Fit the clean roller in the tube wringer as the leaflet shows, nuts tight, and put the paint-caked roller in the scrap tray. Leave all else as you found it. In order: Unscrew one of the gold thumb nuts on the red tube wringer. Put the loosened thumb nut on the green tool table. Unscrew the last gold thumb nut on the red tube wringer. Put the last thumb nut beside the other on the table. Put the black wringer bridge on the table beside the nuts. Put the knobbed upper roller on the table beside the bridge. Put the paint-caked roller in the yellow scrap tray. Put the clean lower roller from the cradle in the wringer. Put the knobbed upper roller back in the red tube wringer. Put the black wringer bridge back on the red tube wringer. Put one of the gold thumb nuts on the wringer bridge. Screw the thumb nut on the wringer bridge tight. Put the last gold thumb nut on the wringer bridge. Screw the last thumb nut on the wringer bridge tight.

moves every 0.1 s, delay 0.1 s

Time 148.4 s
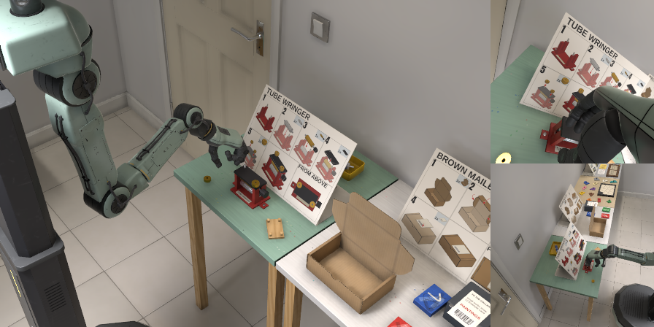C542 R481836636500600499590500543038t520527649i531585650m508585650r487548580e404796553

R474500518501482501500
R474500518501482501500
R477509515500483501500
R482525512500487501500
R488536508501492501500
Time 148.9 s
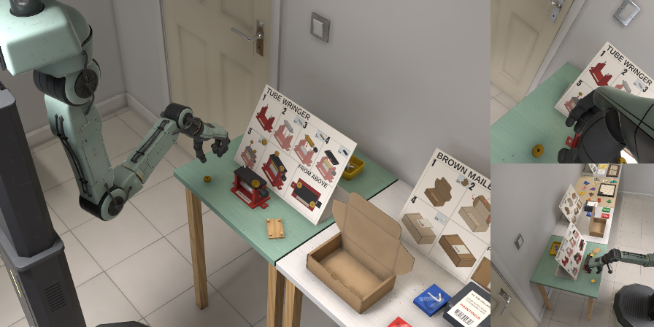C542 R468840645500600499573501568038t520527649i531585650m508585650r487548580e402797551

R495538503
R499534500501499500500
R500527499
R501518499
R501508499
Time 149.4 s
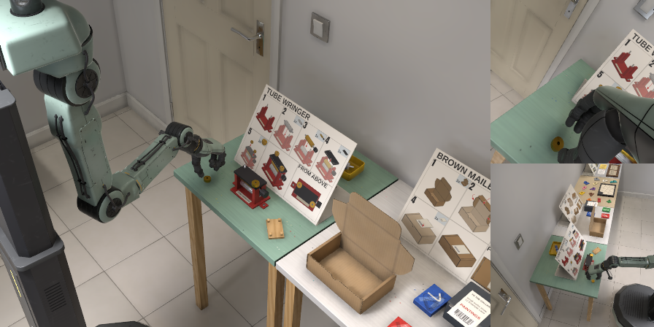C542 R466856646500600500570500571038t520527648i531585650m508585650r487548580e401797549

R500502500
hold
hold
R499508501
R498517503
R498519502
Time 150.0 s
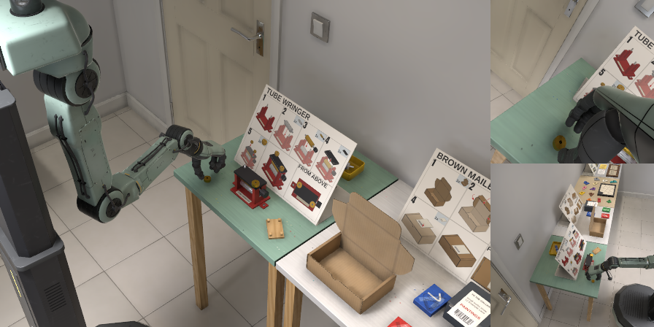C542 R466859646500600500570500571038t520527649i531585650m508585650r487548580e401797550

R499515501
R500509500
hold
hold
Rt500501500i500499500m500499500
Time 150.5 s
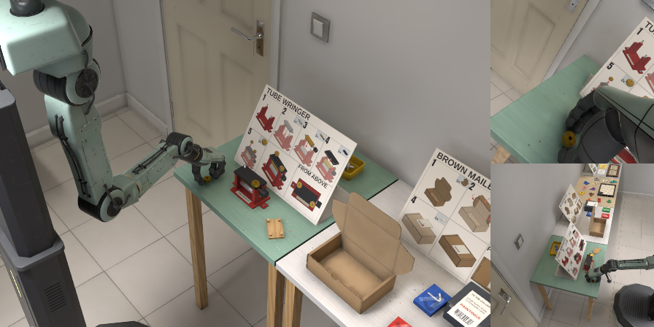C542 R466865647500600500570500571038t520527648i531585650m508585650r487548580e401797550

Rt500504500i500496500m500495500
hold
Rt500504500i500496500m500495500
Rt500504500i500495500m500495500
Rm500495500
Rt499504500i500495500m500495500
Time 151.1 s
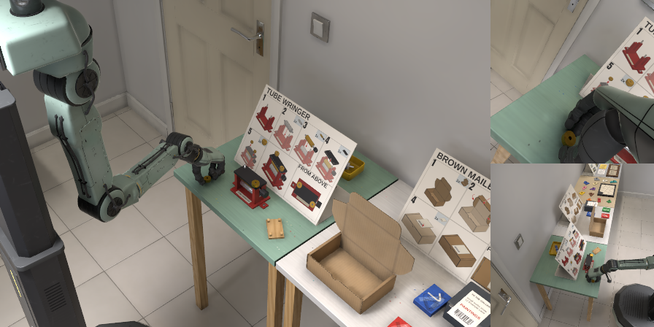C542 R466865647500600500570500571027t520532649i531579650m508578650r487548580e401797550

R500500500t499504500i500495500m500495500
Rt499504500i500495500m500495500
Rt500499500i500495500m500495500
Rt500504499i500499499m500499499
Rt501510497i499497498m500497498r500500497
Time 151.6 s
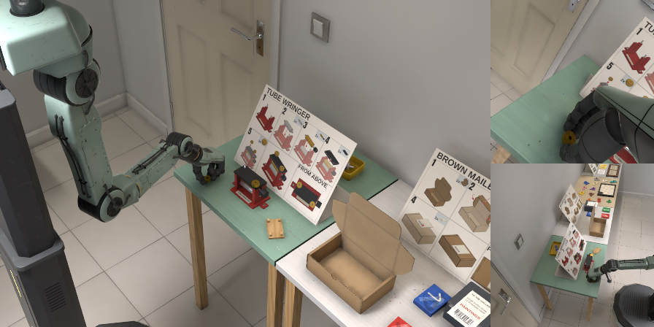C542 R466865647500600500570500571020t519533649i531573650m508572650r487548580e401797550

Rt502517495i499496498m500496497r500500496
Ri499494498m500494497
R500498500i499493498r500500496
R500490500t501513497m500493497
R500481500r500500497
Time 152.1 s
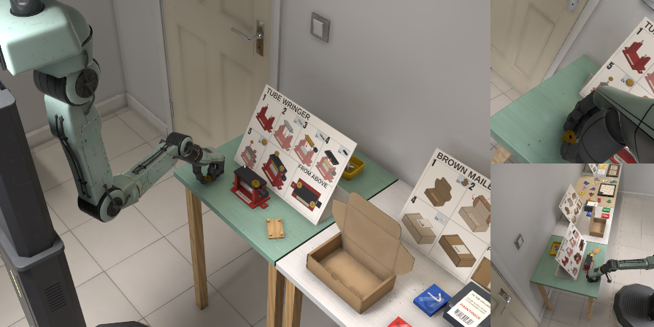C542 R466864647500600500570500571017t520537648i531574650m508572649r487548574e401797550

R500471500r500501497
R500463500
R501455500r500501497
R503452500499498500500
R513462498499492500500r500501497
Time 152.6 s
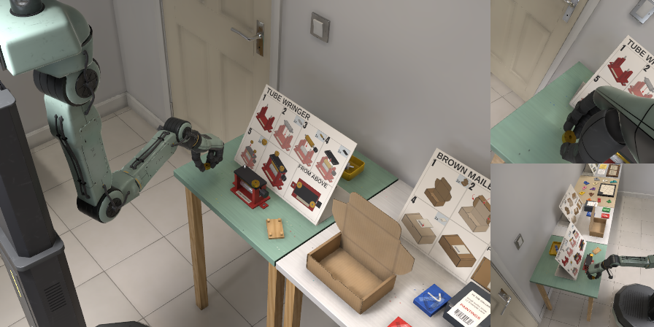C542 R466847647500600501571499571017t520537648i531574649m508572649r487549571e401797550

R523476497500486501500
R529488496500483501500
R531496495499482500500r499502499
R531500494500482500500
R531500495500482500500
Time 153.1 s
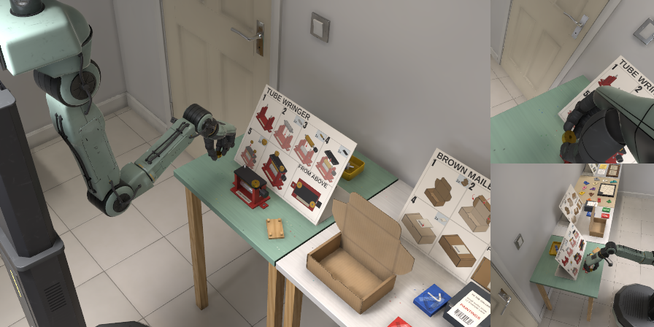C542 R479836645500600500547500588017t520537648i531574649m508572649r486551567e411796557

R530500495500481500500
R530499495500482500500
R527499496500484500500
R522500496500487499500
R515505497500491499500
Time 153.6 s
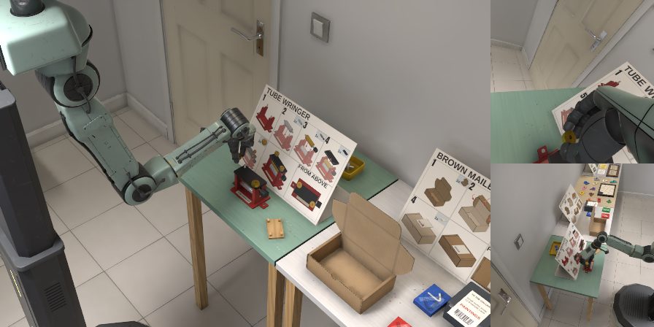C542 R495836642500600500516500599017t520537648i531574649m508572649r486552567e426792564

R508509498500495500500
R504506500500498500500
R501502500
hold
hold
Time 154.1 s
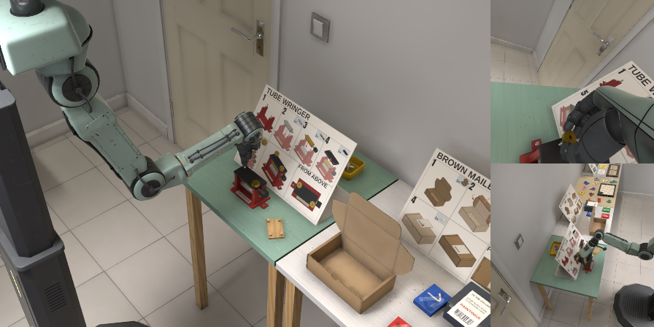C542 R498838642500600500509500600017t520537648i531574649m508572649r486552567e429791565

R500504499
R500509499
R500509499
R500506500
R500503500
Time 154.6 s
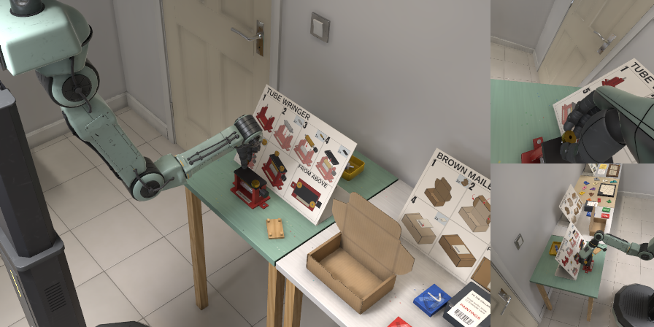C542 R498841641500600500509500600017t520537648i531574649m508572649r486552567e428791565

R500501500500499500500
hold
hold
R500502500
R500503500500503500500
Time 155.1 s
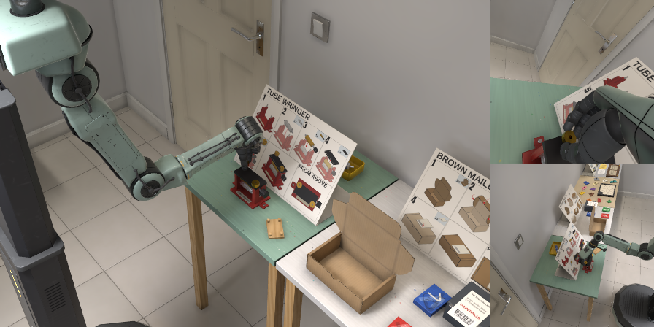C542 R498842641500600500508500600017t520537648i531574649m508572649r486552567e428791565

R500502500500514500500
R500500500500526500500
R500500500500531500500
R500500500500531499500
R500500500500529499500
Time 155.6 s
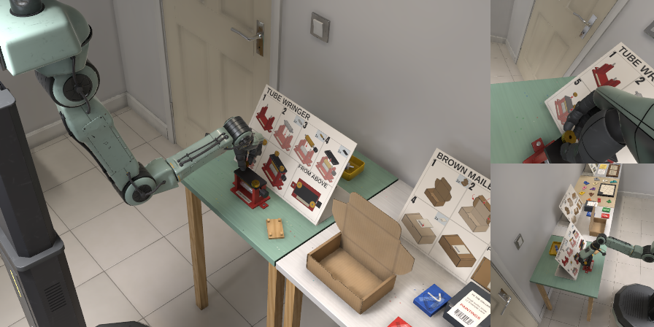C542 R498843641499600500545500589017t519537648i531573649m508572649r486552567e419794561

R500501500500528499500
R500500500500529500500
R500500500500529500500
R500501500500528500500
R500500500500529500500t503514496
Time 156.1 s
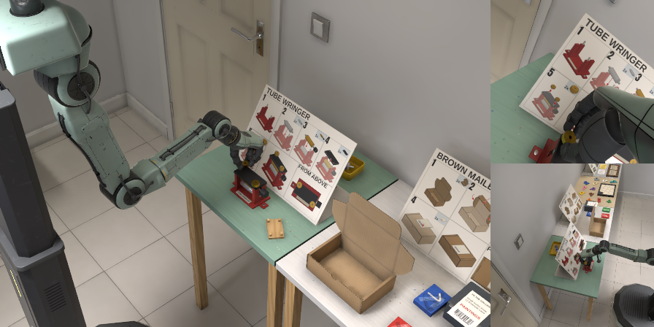C542 R498843641500600500585500552017t519537648i531573649m508572649r486552567e414795561

R501500501499530500500
R501500501499529500500
R501500500500520499500
R501500500500508500500
hold
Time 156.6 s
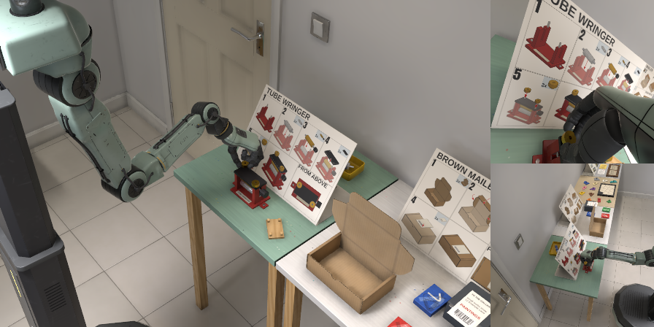C542 R498843641500600500599500510017t519536648i531573649m508572649r486552567e415794566

hold
Rt502509498i499497499m500497499
Rt500502500i500499500m500499500
Rt500499500i500501500m500501500
hold
Rt500500499i500501500m500501500
Rt500500499i500502500m500502500
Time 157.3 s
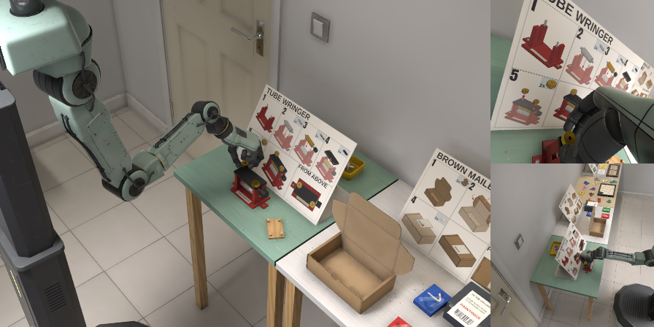C542 R498843641500600500600500509021t519533648i531574649m508573649r486552567e415793567

Rt500497500i500504500m500504500
Rt500492500i500509500m500510500r500498505
Rt500492500i500508500m500510500r500499506
Rt500496500i500506500r500499506
Rr501499506
Rt500502500r501499505
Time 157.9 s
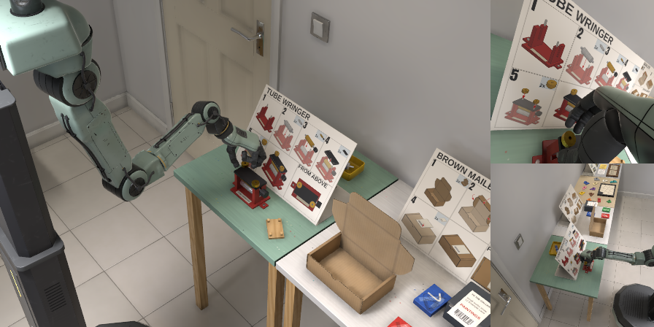C542 R498843641500600500600500509038t519526648i531583649m508584649r486551573e415793567

R502500501r501498505
R508501502
R512501504r500499502
R510500509500498500500i500501501
R509500511500496500500t501504500
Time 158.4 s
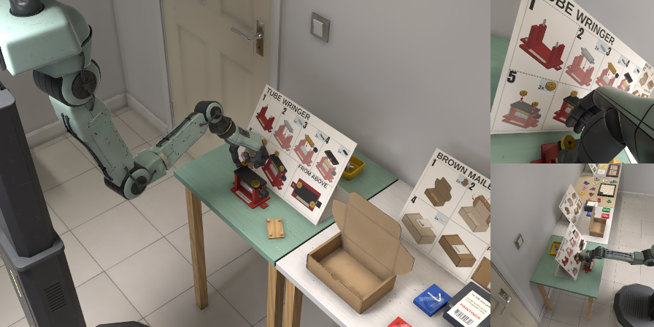C542 R501843643499600500600501510042t518523649i531584649m508584649r487548579e418792569

R511500510500496499500t502507500
R515500506500496499500t502510500
R517500499500496500500t500512499
R516499493500496500500t497512499
R510500488500495500500t495509498
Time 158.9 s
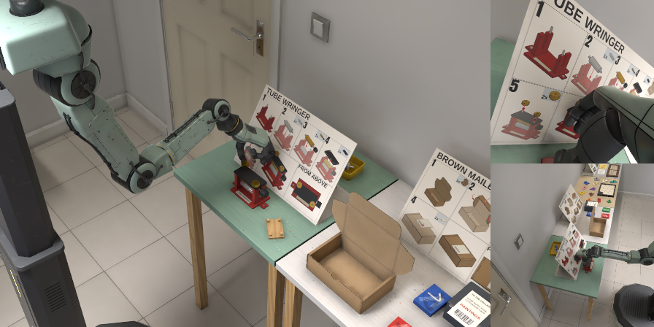C542 R508843646500600500599500517038t526527649i531585650m508584649r487548579e422791572

R502500485500495500500t492505499
R493501486500495500500t494500499
R488501490500496499500t496496500
R485501495500496500500t498493501
R484501501500496500500t500489502
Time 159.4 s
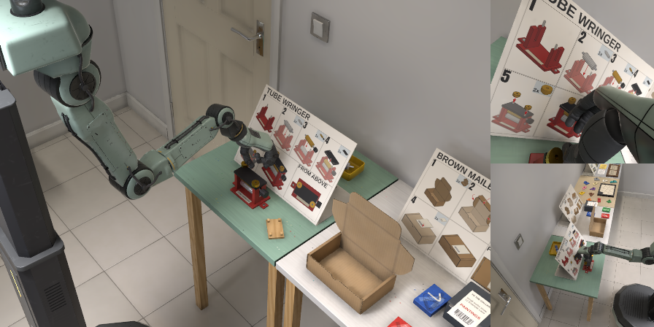C542 R507843640500600500597500525026t516539646i531585650m508584649r487548579e418793566

R485502507500495500500t502487503
R489501513500495500500t506487503
R495500517500496500500t510492502
R501500517500496500500t511498501
R507500515501496500500t510503500
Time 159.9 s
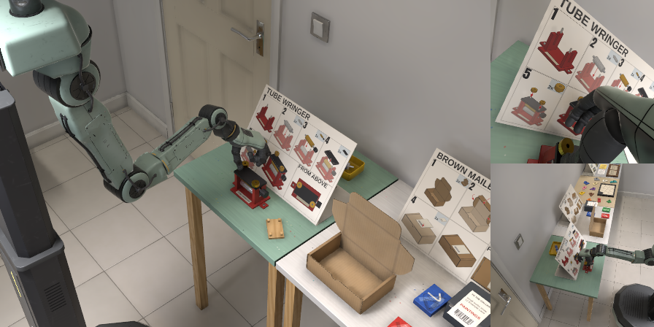C542 R502843643500600499595500533045t514520649i531585650m508584649r487548579e417793566

R513499510501496500500t506507499
R516499502500496500500t502508499
R515499497500496500500t499508499
R511500491500496500500t495509499
R505500487500496500500t491506499
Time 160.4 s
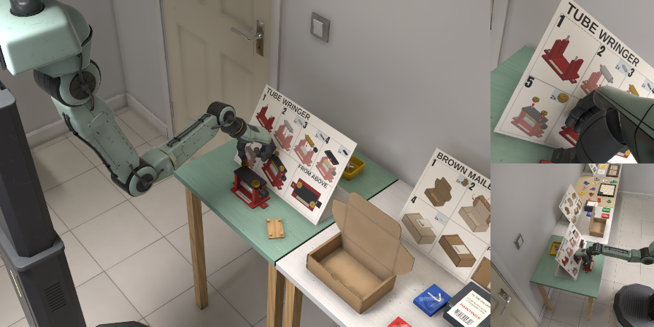C542 R508843648500600500591500540039t530527649i531585650m508584649r487548579e422792569

R498501484500496500500t489502499
R491502485500495500500t488497500
R486502489500495500500t490491501
R484502496500495500500t494487503
R484503503499496501500t499485503
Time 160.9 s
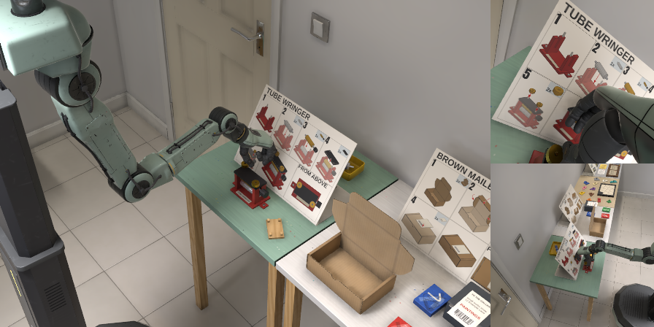C542 R506843641500600500588499547028t514537646i531585650m508584649r487548579e418794564

R487502510500496501500t503487503
R491501514500496500500t507492502
R497501516500496500500t509498501
R504500515500496500500t510503500
R510499512501496500500t507507499
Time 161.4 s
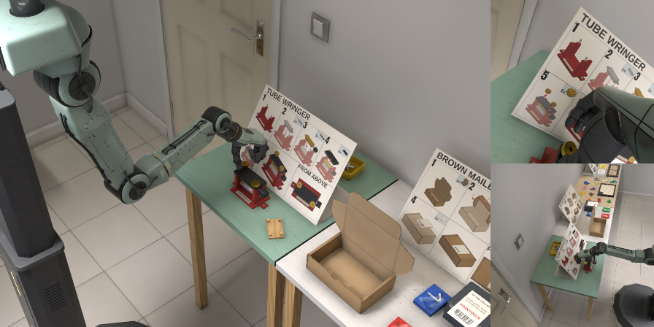C542 R501844647500600499584500554049t517517650i531585650m508584649r487548579e419793566

R515499507501496500500t505511499
R516499501500496500500t500513499
R515499495500496500500t495513499
R509500489500495500500t491510499
R503500483500495499500t489506499
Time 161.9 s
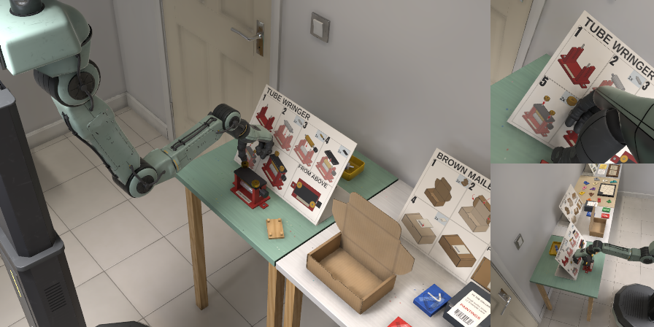C542 R507843649500600500580500560035t529531648i531585650m508584649r487548579e423792568

R495501483500495500500t490499500
R488502487500495500500t492494501
R485502494500496500500t495490502
R484502501499496501500t499487502
R485502507499495501500t503487502
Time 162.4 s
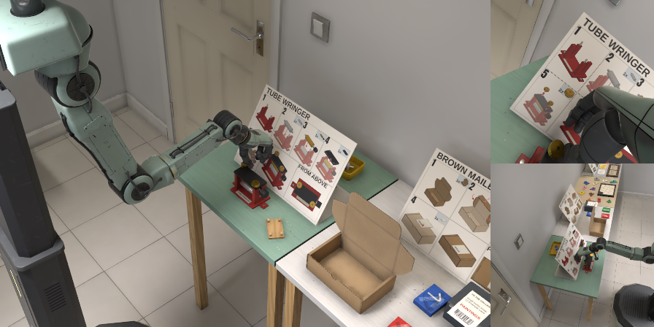C542 R504843643500600500575500567030t512535647i531585650m508584649r487548579e419793563

R487501512500495500500t507490502
R491500516501496500500t511497501
R499500517501496500500t511503501
R508499515500496500500t509507500
R514499510500496500500t504510499
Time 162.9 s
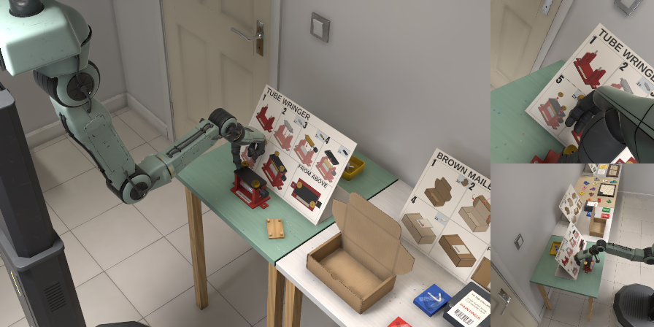C542 R499843648500600500569500573048t519518650i531585650m508584649r487548579e419793565

R516499504500496500500t500511499
R516499497500496500500t496510498
R512500490500496500500t492509499
R506500485500496500500t489503499
R499501483500495500500t490498500
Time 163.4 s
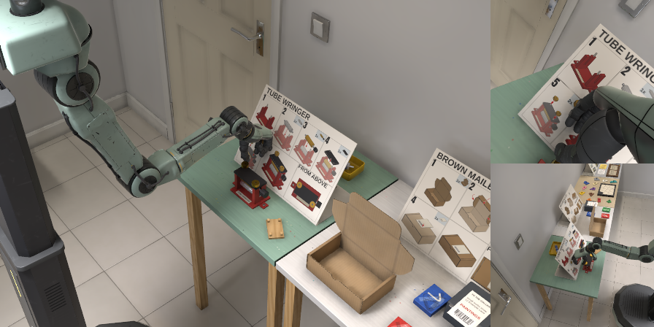C542 R506843649500600500563500578030t526535647i531585650m508584649r487548579e425791567

R491501485500495500500t492493501
R486501490500495500500t495490502
R483502496500496500500t499487502
R483502503500496501500t503488502
R485502509500496501500t507491502
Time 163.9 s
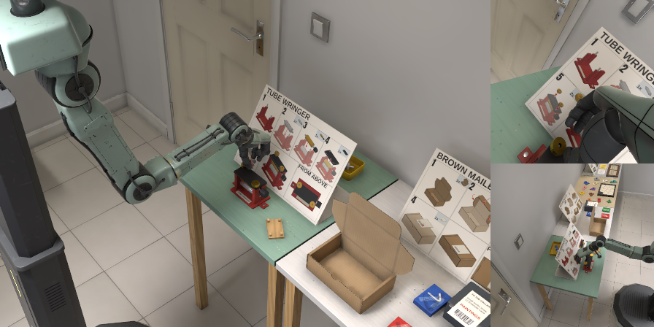C542 R502843644501600500556500583037t510528647i531585650m508584649r487548579e421793563

R491501514500496500500t509497502
R497500517500496500500t509502501
R504499516500496500500t507507500
R511499513500496500500t503510499
R515499509500496500500t500513499
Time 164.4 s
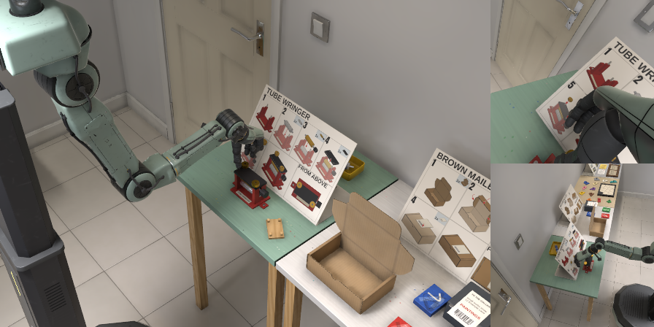C542 R499844650500600499550500587048t524517650i531585650m508584649r487548579e424792567

R516499501501495500500t495513499
R514499493501495500500t491510499
R509500486500495500500t489505499
R502501483500495500500t490499499
R495501483500496500500t493494500
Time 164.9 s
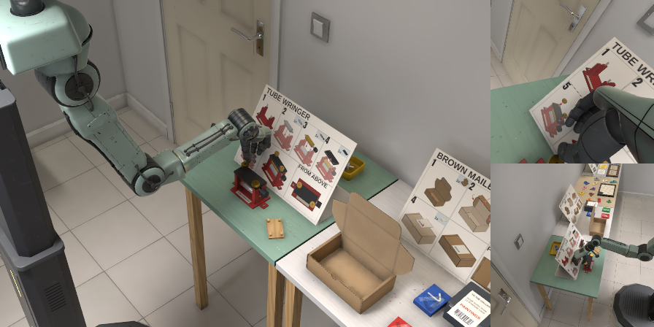C542 R505843649500600500542500591028t521538647i531585650m508584649r487548579e428791567

R489501487499496500500t496490501
R485502493499495500500t499488502
R485501498500496500500t503488502
Rt507492502
R496501501t508497501
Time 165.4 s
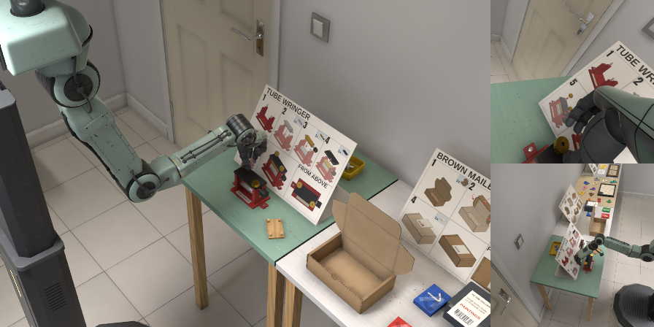C542 R500843644501600500536500593041t513525648i531585650m508584649r487548579e424792564

Rt507500501
Rt505502500
R499500499500497501500t504504500
R497500495500490500500t502505500
R497500493500484500500t501506500
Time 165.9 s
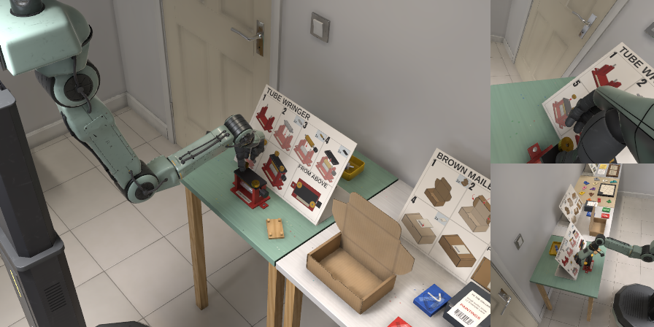C542 R499843644500600500532500595042t521523649i531585650m508584649r487548579e424792564

R498501494500482500500t499504500
R499501496500479500500t498502500
R499501498500471501500
R501500499499464501500
R501500500499461500500t499499500
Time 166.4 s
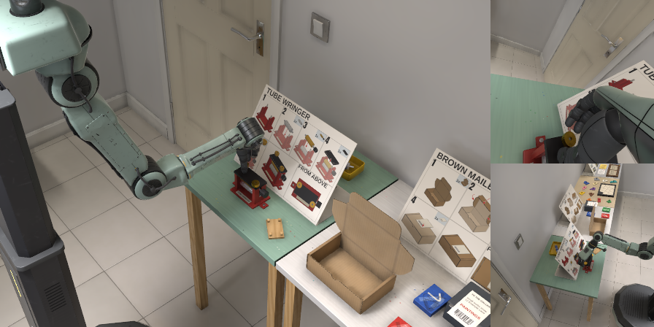C542 R498844641501600500487500599037t520528649i531585650m508584649r487548579e435788568

R501500500500460501500
R500500500500471501500
R500500500500488501500t499499499
hold
hold
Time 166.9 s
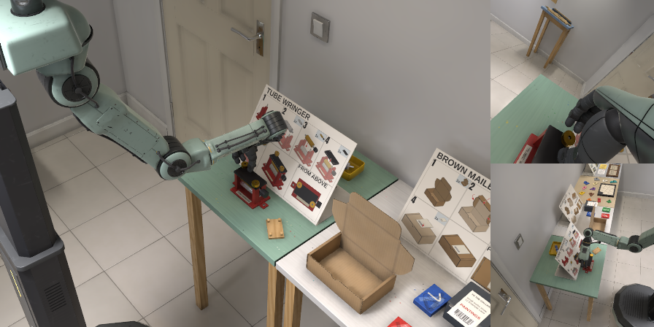C542 R498844642500600500442500582038t520528649i531585650m508584649r487548579e447780575

Ri500498499
Rt500504501i500494500m500497501
Ri500494500m500496501
Rt500504500i500495500m500496500
Rt500506500i500494500m500494500
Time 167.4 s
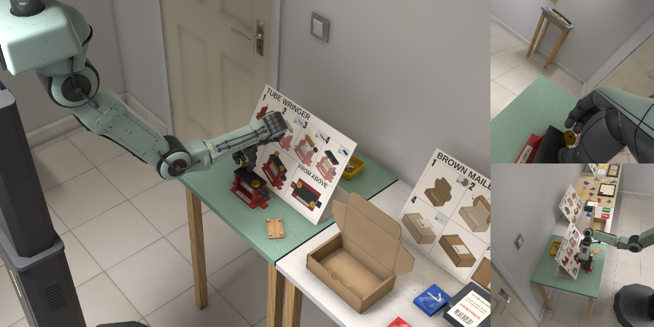C542 R498844642500600500443500582033t520529649i531580650m508582650r487548579e447780575

R500500500t500506500i500494500m500494500
Ri500494500m500495500
Rt500505500i500494500m500494500
Rt500500499i500499500m500494500
Ri499499499m500494500
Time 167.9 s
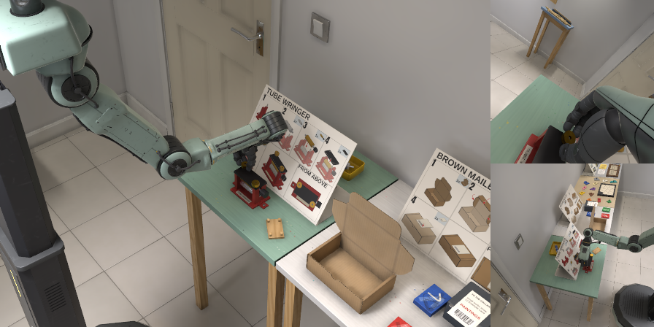C542 R498844642500600500443500582019t520535649i532574651m508574650r487548579e447780575

Rt500512497i498493498m500496498r500500499
Rt502525493i498487496m499492495r500500497
Rt503533489i497483494m499488493r500500496
R500500500500512500500t503527491i498485495m499490495
R500500500500530500500r500500497
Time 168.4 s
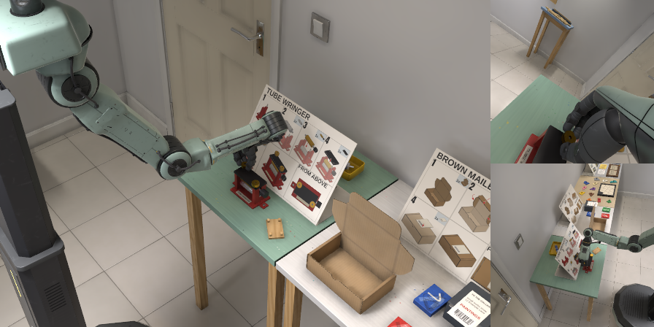C542 R498844641500600500445500583016t520537649i531573650m508572649r487548576e445782574

R500500500500539499500t503527491i497484495m499489495r500500497
R500500500500539499500t505530489i496483494m499487494r500500497
R500500501500538500500t506533487i496482493m499485493r500500497
R501500501500536500500t508535486r500501497
R501500500500533499500t509532488i496484494m500486494r500501497
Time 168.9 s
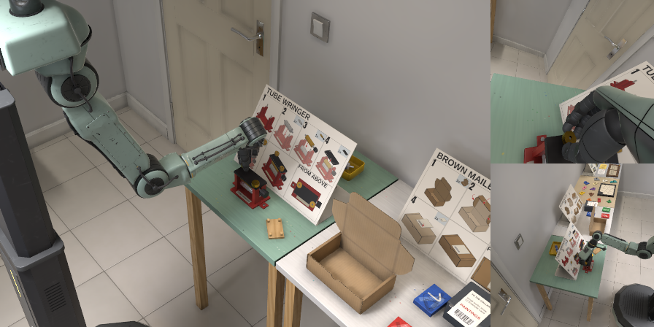C542 R498844641499600499505501600014t516538648i532571650m507572649r487548572e430790566

R500500501500532499500t511535486i495483493m500486493r500501497
R500499501500531499500t511533487m500487494
R500500501500529499500t511527491i496486495m500490496r500501498
R500500501500528499500t512530489i496484494m500489495r499502499
R500499500500529499500t514533487i496483493m500487494
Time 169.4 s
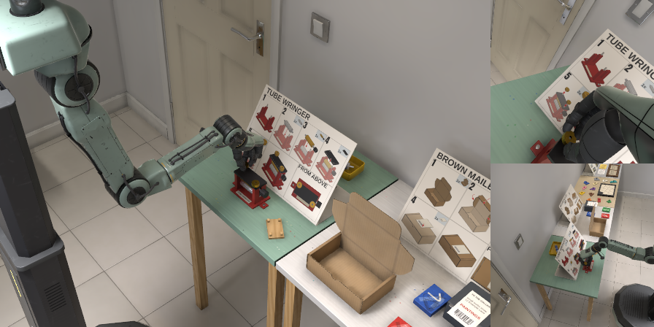C542 R498844641499600500560501580013t514538648i531571650m507571649r487550568e417794561

R501500500500529500500t514535486i496481492m500486493
R501500501500528500500t515535486
R500499500500518500500t516535486
R499499501500507500500t517535486
Rt518534486i496480492m500490495
